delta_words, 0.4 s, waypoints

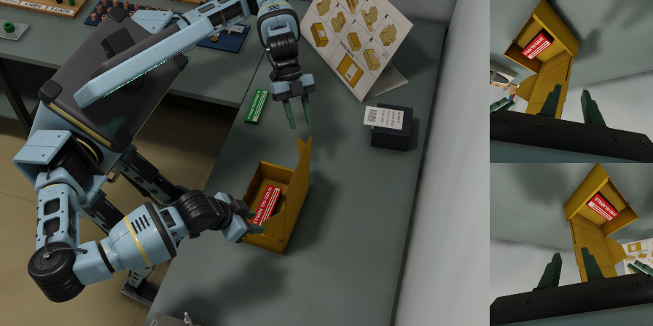R -30 1204 734, 58 75 31, -46 -1 89, 36. L 98 1206 1049, 21 75 -63, 95 1 32, 36. Base. Camera 2229, -4 80 60, 100 4 0

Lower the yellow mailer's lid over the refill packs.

R right 28 down 10 near 23 tipaway 4 ccw 28 tipright 3 L right 36 down 9 near 1 tipnear 5 cw 28 B500500500
